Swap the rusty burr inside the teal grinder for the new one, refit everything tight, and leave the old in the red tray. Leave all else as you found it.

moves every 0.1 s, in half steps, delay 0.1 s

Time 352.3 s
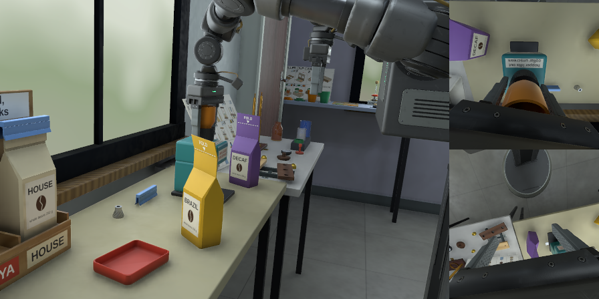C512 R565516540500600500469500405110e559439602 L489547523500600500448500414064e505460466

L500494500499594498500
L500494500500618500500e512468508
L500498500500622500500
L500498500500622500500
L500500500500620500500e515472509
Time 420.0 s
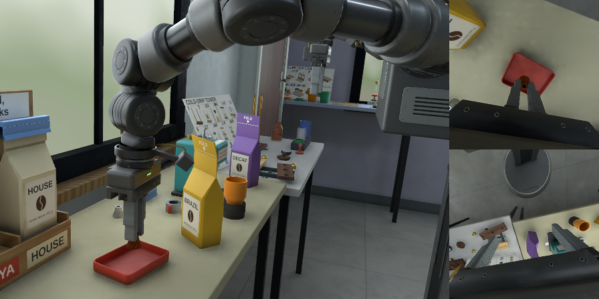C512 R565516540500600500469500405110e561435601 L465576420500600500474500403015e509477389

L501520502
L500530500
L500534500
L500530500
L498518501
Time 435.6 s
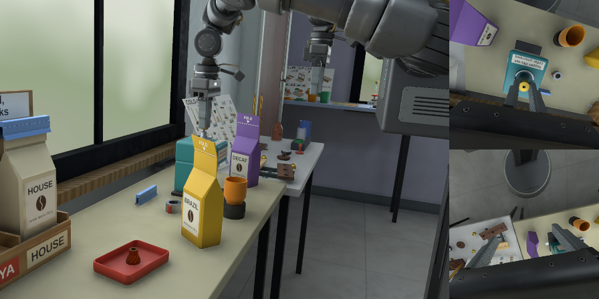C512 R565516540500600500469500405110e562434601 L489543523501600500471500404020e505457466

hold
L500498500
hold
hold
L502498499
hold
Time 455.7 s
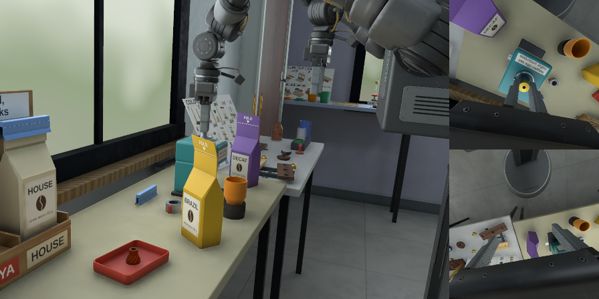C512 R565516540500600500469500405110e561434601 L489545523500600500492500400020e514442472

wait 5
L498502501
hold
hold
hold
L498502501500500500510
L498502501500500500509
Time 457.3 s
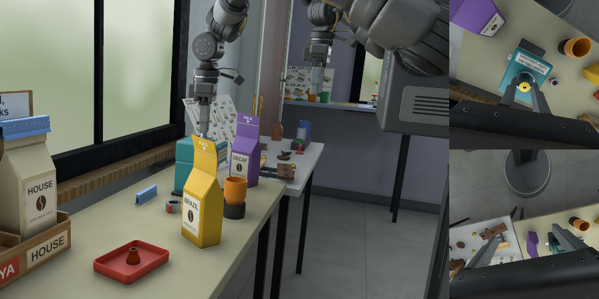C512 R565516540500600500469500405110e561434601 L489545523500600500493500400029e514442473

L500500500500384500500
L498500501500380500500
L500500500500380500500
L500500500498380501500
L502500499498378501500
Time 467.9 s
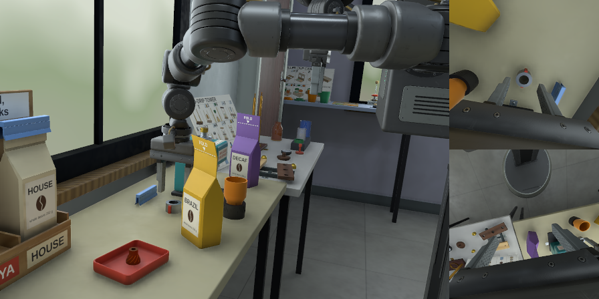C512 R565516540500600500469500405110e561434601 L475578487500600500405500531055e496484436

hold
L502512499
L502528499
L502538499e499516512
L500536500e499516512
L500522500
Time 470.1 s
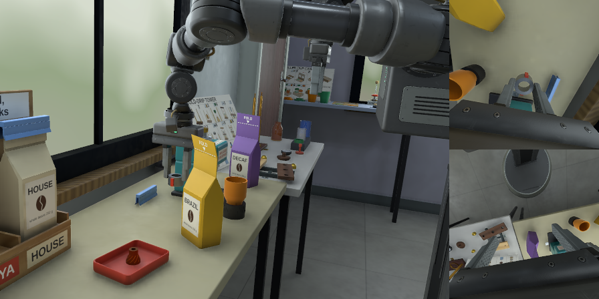C512 R565516540500600500469500405110e561434601 L476566489499600501405499531036e497474437

L526398561e521414550
L531408574e525424565
L533418582e527438573
L537432591e531446583
L537444595e535454587
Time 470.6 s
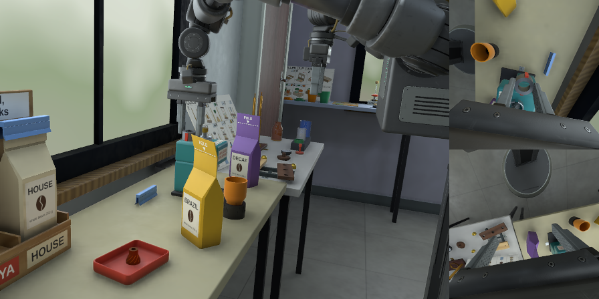C512 R565516540500600500469500405110e561434601 L482542505500600500405500531036e502454450

L533472582e531472578
L525492565500500500500e521496561
L514510535
L506516513
L500512500
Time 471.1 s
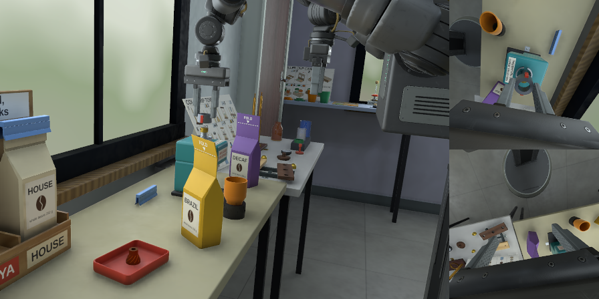C512 R565516541500600500469500405110e562434601 L489536523500600500405500531036e508448466

hold
L500500500
hold
hold
L500508500
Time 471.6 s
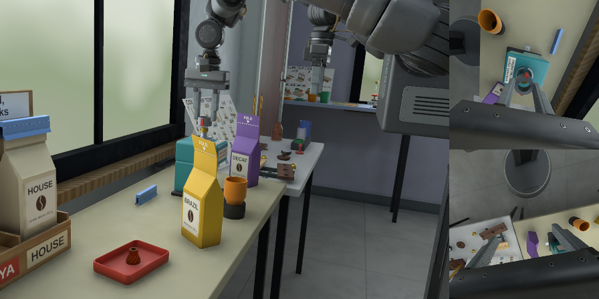C512 R565516540500600500469500405110e562434601 L489537523500600500405500531036e508450467

L500516500
L500524500
L502526499
L502526499
L500526500
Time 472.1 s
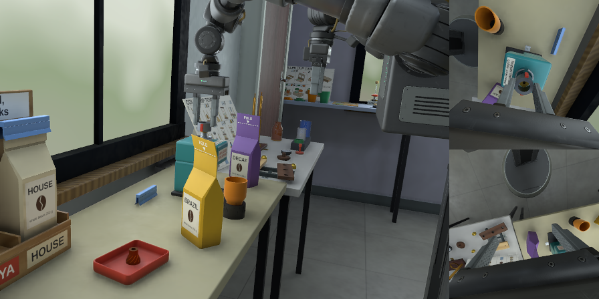C512 R565516540500600500469500405110e562434601 L489542523500600500405500531036e507452467

L500524500
L500520500
L500516500
L500514500
L500508500
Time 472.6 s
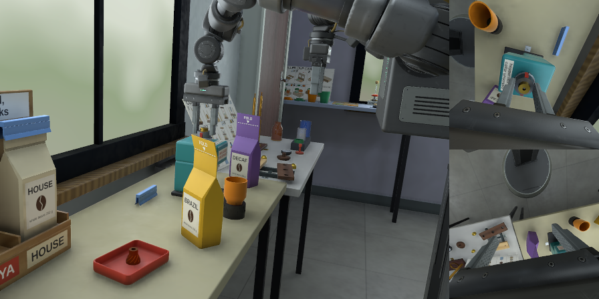C512 R565516540500600500469500405110e562434601 L489547523500600500405500531036e506456467

hold
hold
hold
L500500500
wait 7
L500500500500500500540
hold
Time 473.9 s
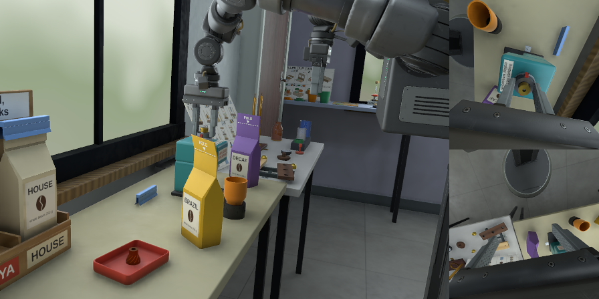C512 R565516540500600500469500405110e562434601 L489548523500600500405500531036e506457467

hold
hold
hold
hold
L500498500
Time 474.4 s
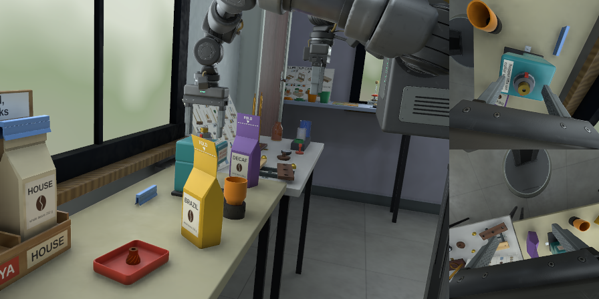C512 R565516540500600500469500405110e562434601 L489548523500600500405500531076e506457467

L500492500
L502484499
L502468499
L505454496
L515446475500504500500
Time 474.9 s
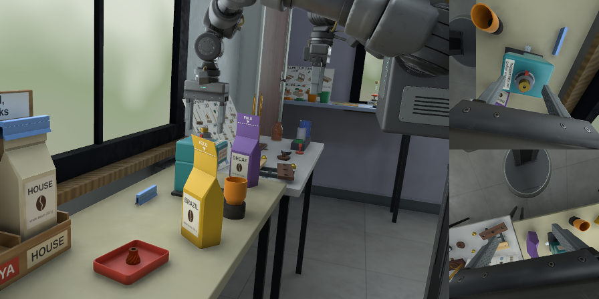C512 R565516540500600500469500405110e562434601 L489544523500600500405500531076e506455467

L530452451500506500500
L546474422500508500500
L555500404499508498500
L559526398499510498500e483502405
L558544401499510498500e484514413
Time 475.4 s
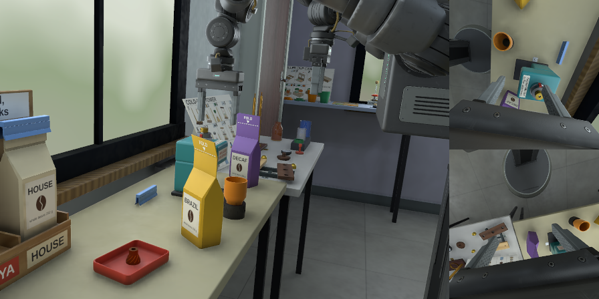C512 R565516540500600500469500405110e562434601 L497537510499600500407499536076e505448452

L556562411499510498500e484530426
L550576422499510498500e482546442
L537586441500508500500e482558464
L523588459500508500500e482562480
L511568482
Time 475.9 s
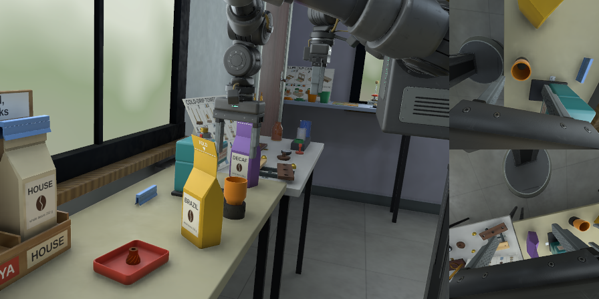C512 R565516540500600500469500405110e562434601 L510554488500600500410500544076e500456435

L504540494
L500516500
hold
L502500499
hold
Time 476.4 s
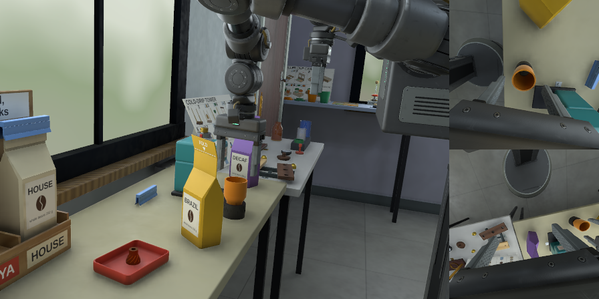C512 R565516540500600500469500405110e562434601 L511562486500600500411500545076e499463434

hold
L501508502
L501522502
L503546501
L502566499
L500578500
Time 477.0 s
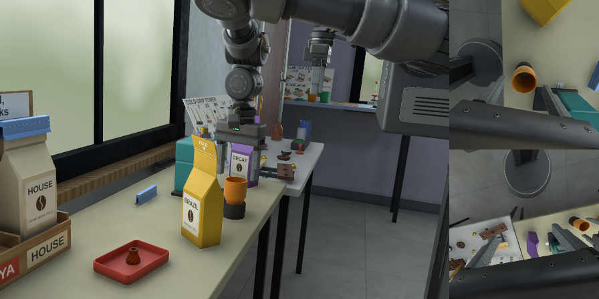C512 R565516540500600500469500405110e562434601 L511566486500600500411500545076e498467435

L500582500e495560518
L500572500500500500500
L503554501500500500460
L503532501500500500460
L500514500500500500460
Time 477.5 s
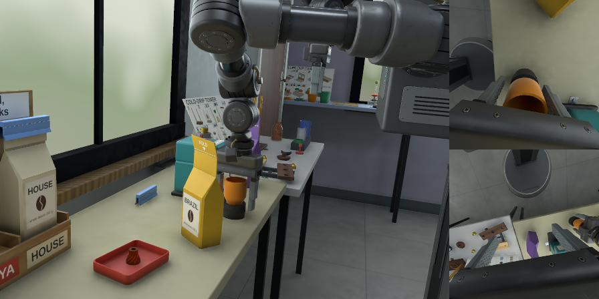C512 R565516540500600500469500405110e562434601 L512584486500600500411500545076e497481438

hold
hold
hold
L500498500500500500460
L500498500500500500460
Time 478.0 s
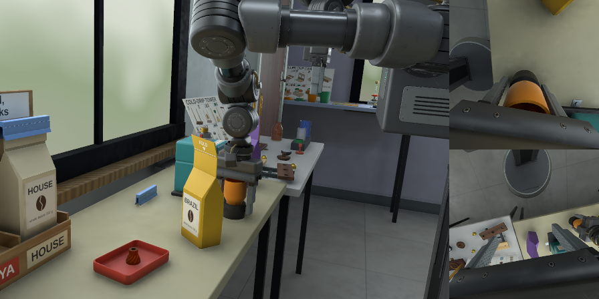C512 R565516540500600500469500405110e562434601 L512586486500600500411500545059e496482439

L500498500500500500490
L500484500500500500490
L500462500500500500490
L499432503500484500500
L500412504500458500500
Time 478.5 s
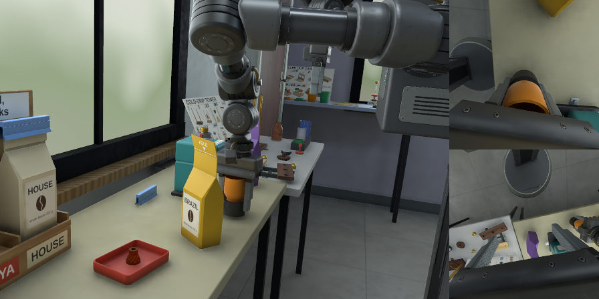C512 R565516540500600500469500405110e562434601 L511584486500600500411500545054e497480438

L495398509500436500500e508424490
L491394515500428500500
L486392526500426500500
L479396536500424500500
L471404546500424500500
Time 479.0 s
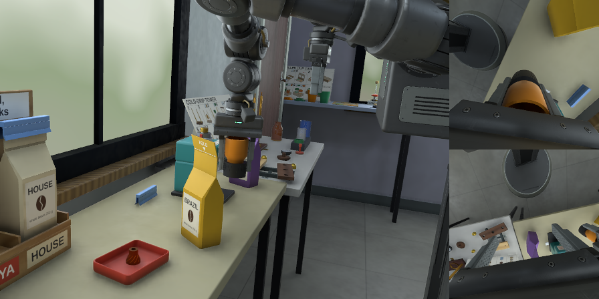C512 R565516540500600500469500405110e562434601 L510558489500600500400500497054e499462436

L465410558499424498500e524430542
L459424569499426498500e527434558
L452436579500424500500e523454569
L449454585501424502500e517484576
L444470589501426502500e516502587
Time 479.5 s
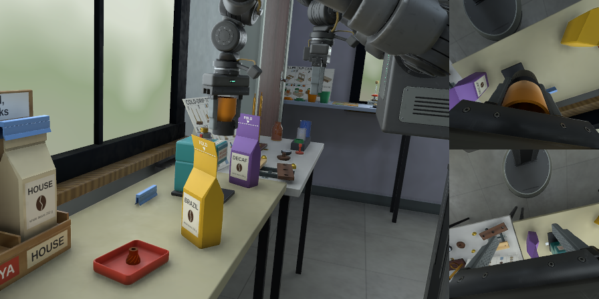C512 R565516540500600500469500405110e562434601 L501538504501600500423500437054e504448447

L448492583500432500500
L458512567500442500500
L473530543501460502500
L487540519
L497542503501496502500
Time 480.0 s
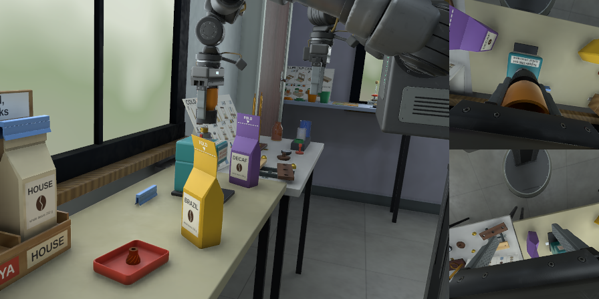C512 R565516541500600500469500405110e562434601 L490536523501600500466500406054e507452465

L501540497
L501534497
L500526500
L500518500
L500514500
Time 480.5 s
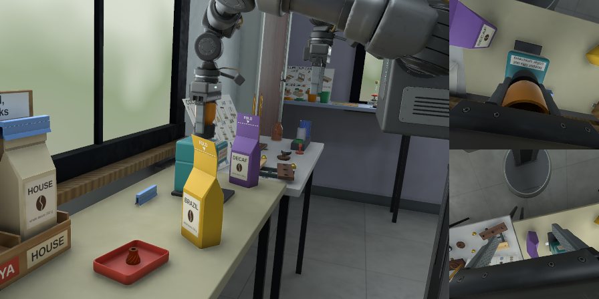C512 R565516540500600500469500405110e562434601 L489546523500600500468500405054e505458466

L500510500
hold
hold
hold
hold
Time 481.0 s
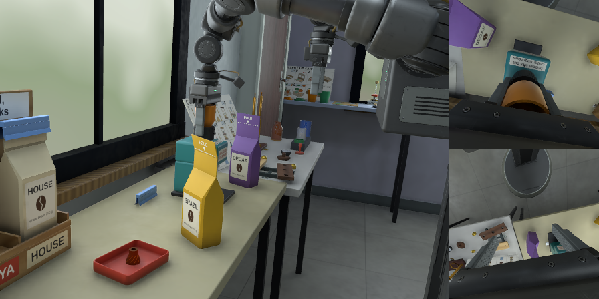C512 R565516540500600500469500405110e562434601 L489547523500600500467500405054e505459466

hold
hold
hold
L501506502500508500500
L501506502500546500500e504488505
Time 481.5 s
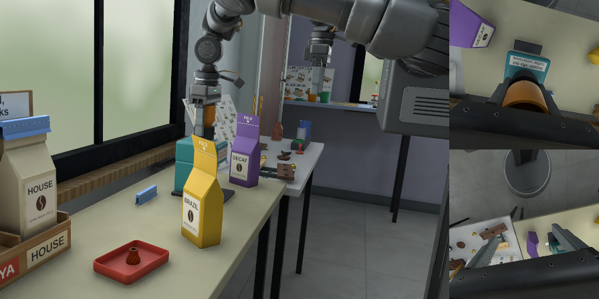C512 R565516540500600500469500405110e562434601 L489547523500600500468500405054e505459466

L501506502500590500500
L501506502500616500500
L500504500500624500500e513472509
L500504500500624500500
L500504500500624500500
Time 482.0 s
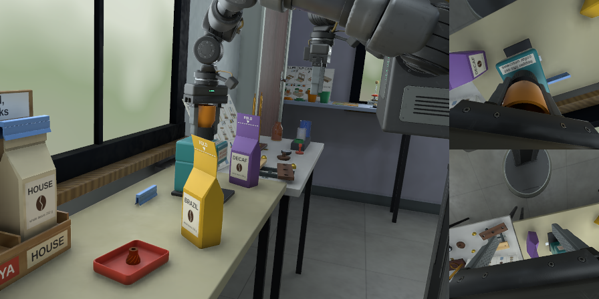C512 R565516540500600500469500405110e561434601 L489547523500600500414500448054e507455468

L500504500500624500500e515472513
L500504500500622500500e512480512
L500502500500624500500e507488506
L500502500500624500500e501500502
L500502500500622500500e500500500
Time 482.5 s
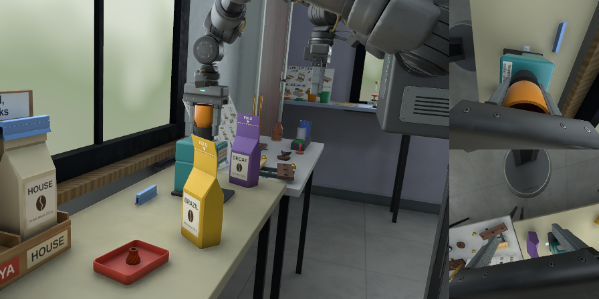C512 R565516540500600500469500405110e562434601 L489547523500600500413500549054e509449470

L500502500500622500500
L500502500500620500500e501500502
L500502500500622500500e497506499
L500500500500622500500
L500500500500622500500e501500502
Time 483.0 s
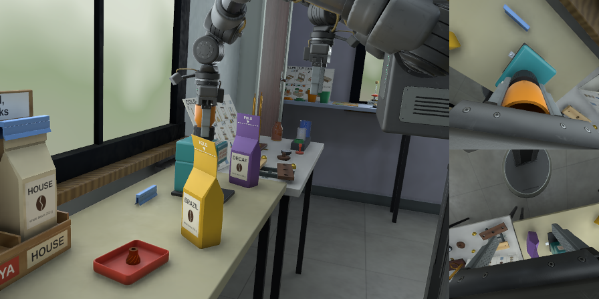C512 R565516540500600500469500405110e562434601 L489547523500600500499500600054e510449470

L501500502500622500500e497504499
L501500502500620500500
L501500502500622500500e501500502
L501500502500622500500e497506499
L501500502500624500500
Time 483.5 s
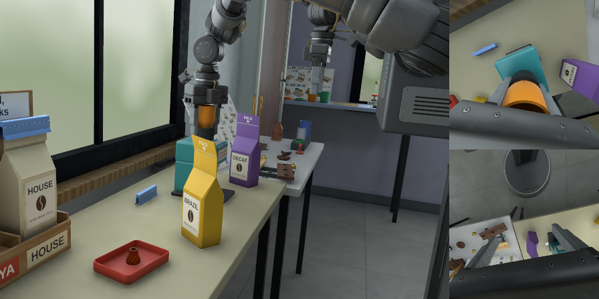C512 R565516540500600500469500405110e562434601 L489547523500600500580500560054e510448470

L501498502500622500500e500498500
L501498502500622500500e497504499
L501498502500622500500
L501498502500620500500e501498502
L501498502500620500500
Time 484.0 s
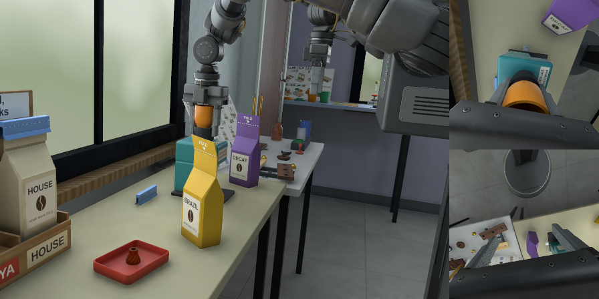C512 R565516540500600500469500405110e562434601 L489547523500600500587500451054e510448470

L501498502500622500500
L501496502500614500500
L501496502500576500500
L501496502500532500500
hold
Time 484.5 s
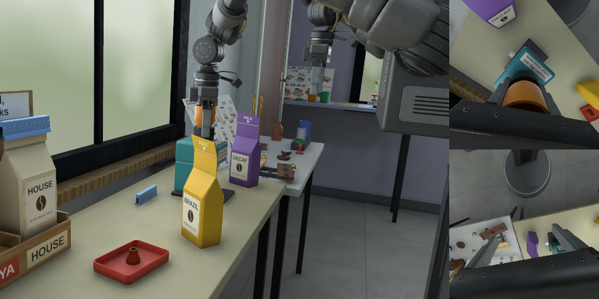C512 R565516540500600500469500405110e561434601 L489547523500600500513500401054e512445472

hold
hold
Re506490499 L500498500500500500500
hold
hold
hold
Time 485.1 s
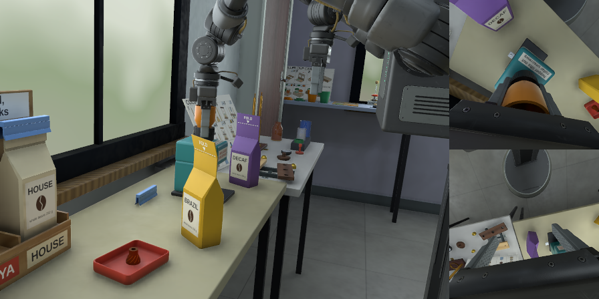C512 R565516540500600500469500405110e562433601 L489547523500600500510500400054e512445472

L500500500500500500500
hold
hold
hold
L500500500500500500510
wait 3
L500500500500488500500
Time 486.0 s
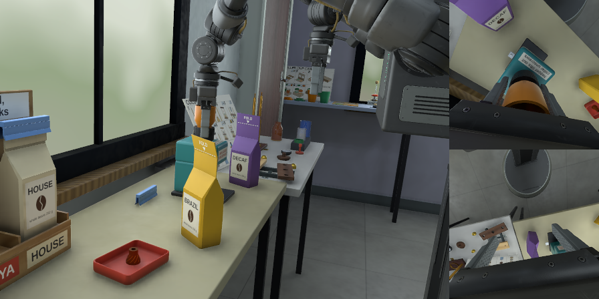C512 R565516540500600500469500405110e562433601 L489547523500600500509500400064e512445472

L502498499500450500500
L503496501500410500500
L501498502500386500500
L500500500500382500500
L499500498500382500500
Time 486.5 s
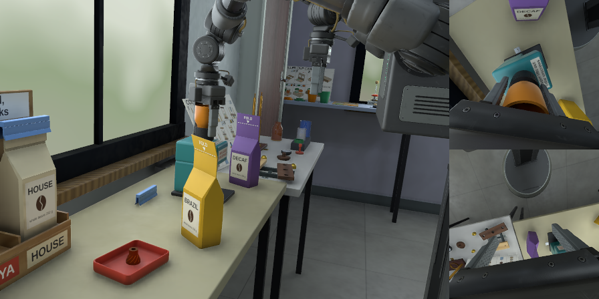C512 R565516540500600500469500405110e562433601 L489547523500600500565500424064e510448470

L500500500500382500500
L500500500500382500500
L500500500500384500500
L500500500500382500500
L503500501500382500500
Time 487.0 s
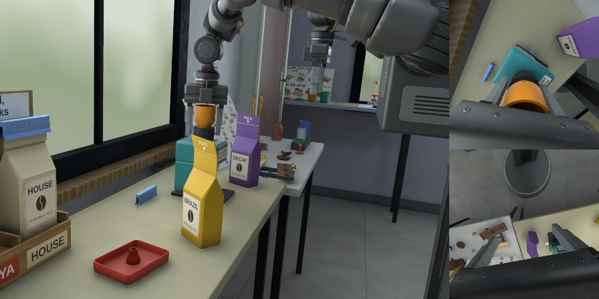C512 R565516540500600500469500405110e562433601 L489547523500600500599500515064e506455467

L500500500500382500500e495516498
L500500500500382500500e498506501
L500500500500384500500e501496502
L502500499500382500500
L500500500500382500500e501498502
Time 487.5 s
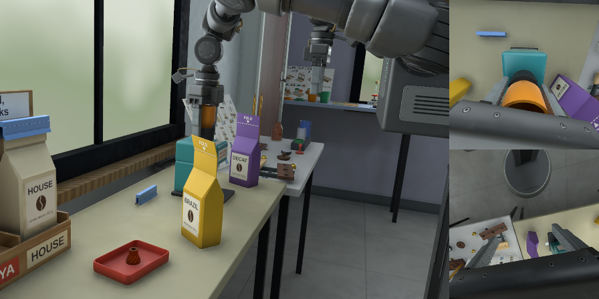C512 R565516540500600500469500405110e562433601 L489547523500600500540500591064e505458467

L499500498500382500500e501500502
L500498500500384500500e503492503
L502500499500382500500
L500500500500382500500e501500502
L500500500500380500500e501500502
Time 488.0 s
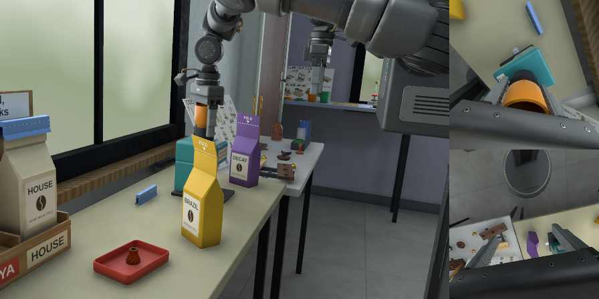C512 R565516540500600500469500405110e562433601 L489547523500600500444500583064e505458466

L500498500500382500500e502496504
L502500499500382500500e501496502
L500500500500382500500
L500500500500382500500e501500502
L500500500500382500500e500502500
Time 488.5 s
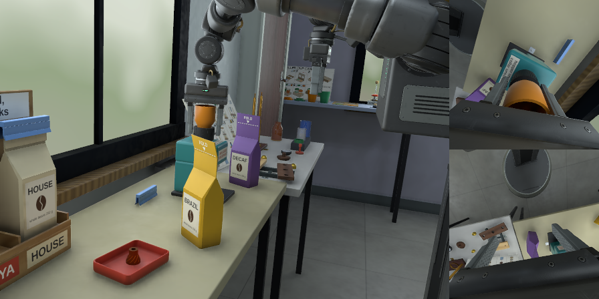C512 R565516540500600500469500405110e562433601 L489547523500600500400500496064e505458467

L500498500500384500500e503494501
L502500499500384500500
L500500500500394500500e497510497
L500500500500430500500
hold
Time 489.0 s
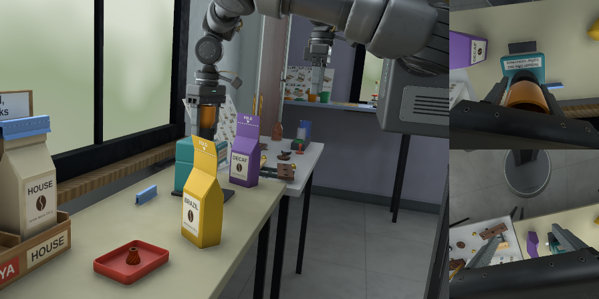C512 R565516540500600500469500405110e562433601 L489547523500600500445500416064e505460467

hold
L502500499500500500460
L502500499500500500460
L499500498502500499460
L501500502502502499490
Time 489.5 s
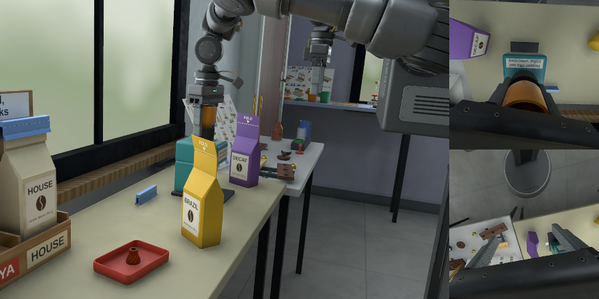C512 R565516540500600500469500405110e562433601 L489547523500600500451499413054e504460466

L501500502500512500490
L501500502502550499490
L501500502502590499500
L501500502502612499500e509474505
L501500502502616499500
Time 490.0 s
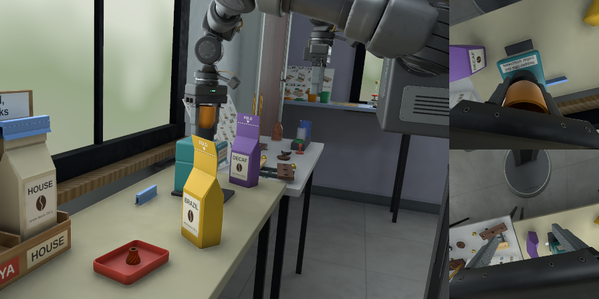C512 R565516540500600500469500405110e562433601 L489547523500600500420500440054e505458467

L501500502499618498500
L501500502499620498500
L501500502499618498500e514474511
L501500502499618498500
L501500502499616498500
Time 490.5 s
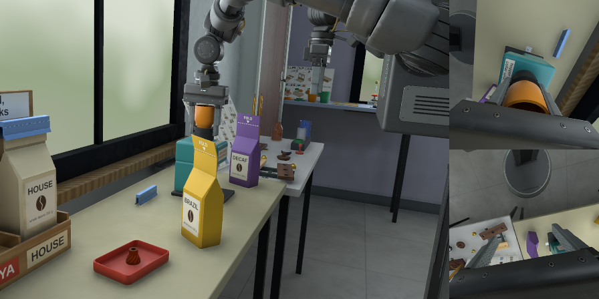C512 R565516540500600500469500405110e562433601 L489547523500600500406500535054e508452469

L501500502499616498500
L501500502499618498500e503494503
L501500502499618498500
L501500502499618498500e500502500
L501500502500618500500e498506501
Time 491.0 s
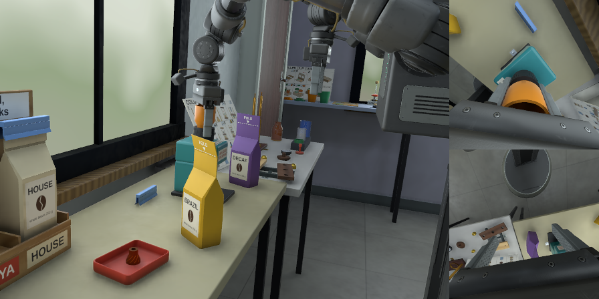C512 R565516540500600500469500405110e562433601 L489547523500600500480500598054e510448470

L501500502500618500500
L501500502500618500500e500500500
L501500502500618500500e497506499
L500500500500618500500e498504501
L500500500500616500500e499502503
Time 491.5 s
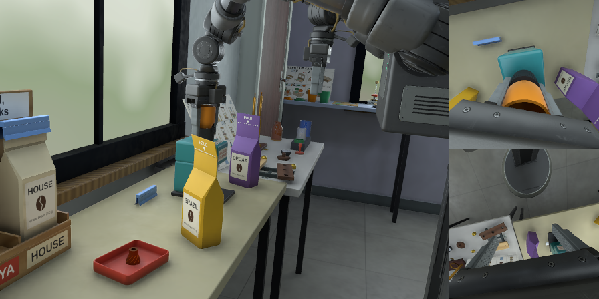C512 R565516540500600500469500405110e562433601 L489547523500600500572500569054e509449470

L500500500500618500500e501500502
L500500500500616500500e501500502
L500500500500618500500e500502500
L500500500500616500500e500500500
L500500500500618500500e501500502
